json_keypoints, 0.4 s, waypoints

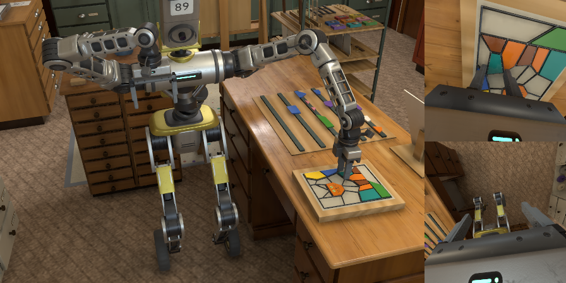R 318 -126 352, 0 0 -100, 0 -100 0, 110. L 446 476 45, 0 0 -100, 100 -7 0, 38. Base. Camera 1485 -179 931, -83 16 -54, 22 97 -5
{"right": {"points": [317.6, -126.3, 471.8, 317.6, -61.2, 351.8, 317.6, -191.2, 351.8]}, "left": {"points": [446.9, 476.3, 165.2, 475.4, 474.0, 45.1, 417.2, 478.2, 45.3]}, "base": [0.0, 0.0, 0.000]}

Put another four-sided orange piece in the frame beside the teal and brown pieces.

{"right": {"points": [317.8, -125.7, 471.8, 317.8, -60.7, 351.8, 317.8, -190.7, 351.8]}, "left": {"points": [436.0, 482.3, 183.3, 464.7, 480.3, 63.2, 406.4, 483.9, 63.4]}, "base": [0.0, -0.1, 0.000]}
